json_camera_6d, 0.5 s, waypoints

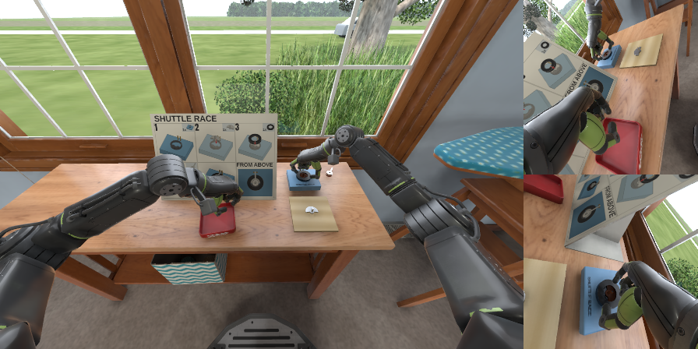R 168 5 689, 1 74 68, -88 -32 36, 29, tips 17 18 109, 15 80 112, 6 45 63, -10 43 56, -22 41 51. L -98 100 519, 1 73 68, -69 49 -52, 7, tips 18 -31 107, 18 -63 108, 6 -44 74, -10 -40 66, -21 -39 60. Base. Camera 506, 0 -74 -68
{"right": {"position": [0.168, 0.005, 0.689], "rotation": [-0.478, 0.597, -0.644, -0.878, -0.320, 0.356], "gripper": 0.029, "thumb": [0.017, 0.018, 0.109], "index": [0.015, 0.080, 0.112], "middle": [0.006, 0.045, 0.063], "ring": [-0.010, 0.043, 0.056], "little": [-0.022, 0.041, 0.051]}, "left": {"position": [-0.098, 0.100, 0.519], "rotation": [0.720, 0.470, -0.511, -0.694, 0.493, -0.525], "gripper": 0.007, "thumb": [0.018, -0.031, 0.107], "index": [0.018, -0.063, 0.108], "middle": [0.006, -0.044, 0.074], "ring": [-0.010, -0.040, 0.066], "little": [-0.021, -0.039, 0.060]}, "base": [0.000, 0.000, 0.000]}

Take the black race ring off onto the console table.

{"right": {"position": [0.167, 0.001, 0.685], "rotation": [-0.480, 0.598, -0.642, -0.877, -0.325, 0.353], "gripper": 0.014, "thumb": [0.017, 0.043, 0.098], "index": [0.019, 0.052, 0.101], "middle": [0.006, 0.045, 0.063], "ring": [-0.011, 0.043, 0.055], "little": [-0.021, 0.041, 0.051]}, "left": {"position": [-0.098, 0.100, 0.518], "rotation": [0.720, 0.470, -0.511, -0.694, 0.494, -0.524], "gripper": 0.007, "thumb": [0.018, -0.031, 0.107], "index": [0.018, -0.063, 0.108], "middle": [0.006, -0.044, 0.074], "ring": [-0.010, -0.040, 0.066], "little": [-0.021, -0.039, 0.060]}, "base": [0.000, 0.000, 0.000]}
